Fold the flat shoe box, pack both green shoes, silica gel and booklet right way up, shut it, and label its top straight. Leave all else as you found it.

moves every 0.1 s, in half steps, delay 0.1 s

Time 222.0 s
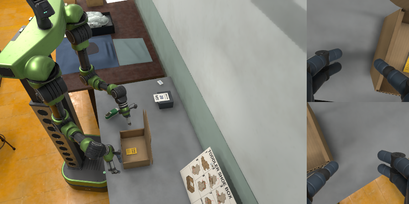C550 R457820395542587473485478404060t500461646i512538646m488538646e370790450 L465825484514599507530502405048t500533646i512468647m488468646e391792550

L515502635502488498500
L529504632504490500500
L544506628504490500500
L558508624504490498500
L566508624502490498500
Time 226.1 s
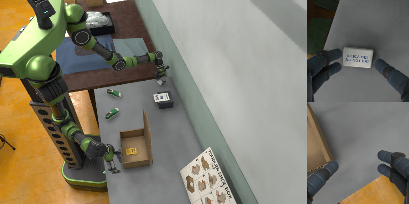C550 R457820395542587473485478404060t500461646i512538646m488538646e370790450 L524852603499600502557502418048t500533646i512468647m488468646e441775574

L498504498
hold
hold
Lt500496500i500505500m500504500
Lt500495500i500506500m500505500
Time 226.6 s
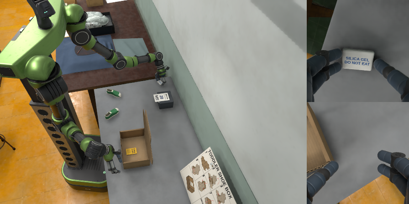C550 R457820395542587473485478404060t500461646i512538646m488538646e370790450 L524854603499600502557502418048t500533646i512468647m488468646e443774575

Lt500495500
Lt500499500i500501499m500500501
Lt500496499i500504499m500502500
Lt500494498i500505498m500503499
Li500505499m500505499
Li500505499
L496498498t500496500
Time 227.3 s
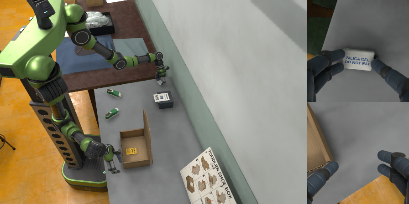C550 R457820395542587473485478404060t500461646i512538646m488538646e370790450 L524853603499600502557502418038t500528644i512473646m488472646e443774575

L496498498t500495499i500505499m500504499
L498496498t500495499i500505499m500504499
L498496500t500495499m500504499
L498492500t500495499i500506499m500504499
L498484500t500494499m500505499
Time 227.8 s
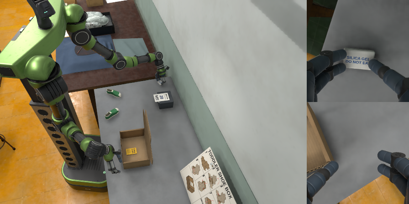C550 R457820395542587473485478404060t500461646i512538646m488538646e370790450 L524853603499600502557502418032t500524644i512475646m488475646e442774574

L498474498i500507499
L498460498505500493500m500505499
L498446498509500487500t500493498
L496436496512500483500
L496434496512500483500
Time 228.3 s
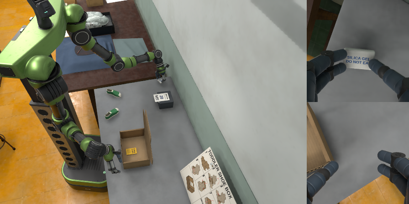C550 R457820395542587473485478404060t500461646i512538646m488538646e370790450 L524846603503600505557502418032t500525644i512475646m488475646e439777572

L496452496509500487500
hold
hold
hold
hold
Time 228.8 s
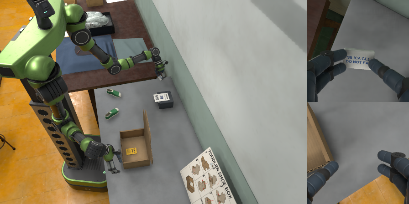C550 R457820395542587473485478404060t500461646i512538646m488538646e370790450 L524839603510599510557502418032t500525644i512475646m488475646e433781569

hold
L473492459500502500500
L451486419500506500500
L431484387500508500500
L426482377500508500500
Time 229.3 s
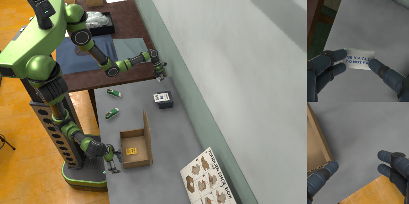C550 R457820395542587473485478404060t500461646i512538646m488538646e370790450 L519838595510599510556502417032t500525644i512475646m488475646e429784565

L424482376500508500500
L424482378500510500500
L426484377500510500500
L426484377498510500500
L426484377498508502500
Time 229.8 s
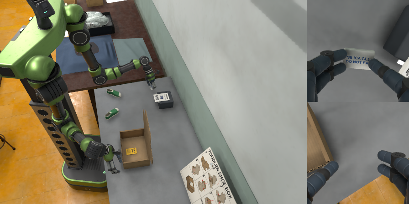C550 R457820395542587473485478404060t500461646i512538646m488538646e370790450 L504834569511599510550503413032t500525644i512475646m488475646e410791552

L426482379498508502500
L426482379500508500500
L426482379498510500500
L426482379498510500500
L426482379498510500500
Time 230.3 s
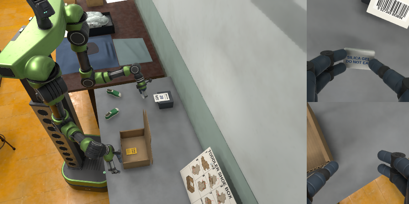C550 R457820395542587473485478404060t500461646i512538646m488538646e370790450 L488830542511599509544503410032t500525644i512475646m488475646e392792546

L426484377498510500500
L426484377498508500500
L428484379498508500500
L432484379498508500500
L440486376498510500500
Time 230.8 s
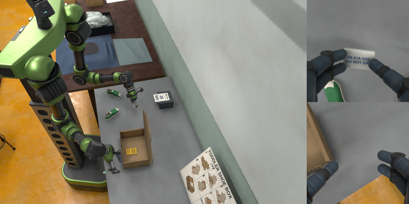C550 R457820395542587473485478404060t500461646i512538646m488538646e370790450 L473827516512599508538503408032t500525644i512475646m488475646e379791551

L452488372498510500500
L467492369498510500500
L481494365498512500500
L497498362498512500500
L507500358498512500500
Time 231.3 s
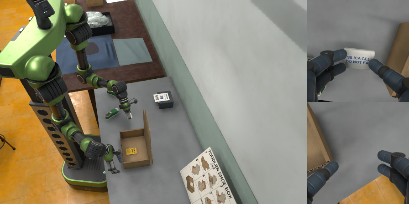C550 R457820395542587473485478404060t500461646i512538646m488538646e370790450 L465825492513599508532503405032t500525644i512475646m488475646e386791554

L511500358498512500500
L513500358498512500500
L513500358498512500500
L515502360498512500500
L513506366498510502500
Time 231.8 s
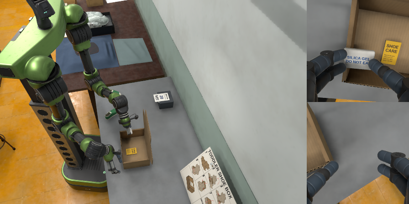C550 R457820395542587473485478404060t500461646i512538646m488538646e370790450 L468826458513599506523503403032t500525644i512475646m488475646e402792538

L513516380498510504500
L513544416497508508500
L511574453495504513500
L510598485494502519500
L510604499494500519500
